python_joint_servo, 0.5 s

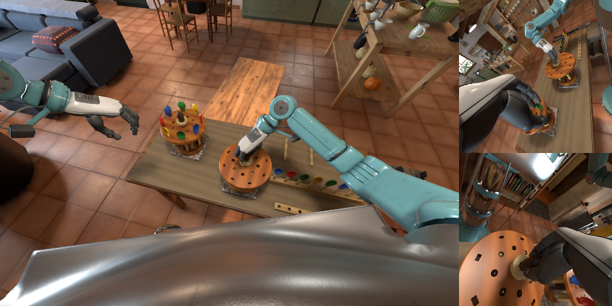R joints 33 28 -39 95 74 -86 -73, 385 -111 260, 10 3 -99, -38 93 0, 19, tips 15 27 124, 21 62 125, 4 59 125. L joints 44 60 -34 112 91 -76 -28, 407 249 425, 0 0 -100, -39 92 0, 28, tips 15 -25 125, 22 -68 126, 4 -68 125. Torso joints 519. Base. Camera 87 -9 781, 52 -7 -85, -13 -99 0
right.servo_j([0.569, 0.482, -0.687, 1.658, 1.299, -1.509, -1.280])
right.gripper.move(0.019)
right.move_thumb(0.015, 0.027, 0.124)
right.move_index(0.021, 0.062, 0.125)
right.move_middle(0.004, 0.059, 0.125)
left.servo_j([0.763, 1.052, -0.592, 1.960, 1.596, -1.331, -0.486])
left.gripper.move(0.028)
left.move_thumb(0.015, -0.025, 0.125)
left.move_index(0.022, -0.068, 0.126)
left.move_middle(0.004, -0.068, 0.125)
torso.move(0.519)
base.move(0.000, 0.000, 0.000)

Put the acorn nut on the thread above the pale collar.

right.servo_j([0.495, 0.507, -0.648, 1.748, 1.211, -1.415, -1.085])
right.gripper.move(0.004)
right.move_thumb(0.016, 0.043, 0.120)
right.move_index(0.020, 0.051, 0.122)
right.move_middle(0.005, 0.055, 0.123)
left.servo_j([0.764, 1.051, -0.592, 1.961, 1.595, -1.332, -0.485])
left.move_thumb(0.015, -0.024, 0.125)
left.move_index(0.021, -0.068, 0.126)
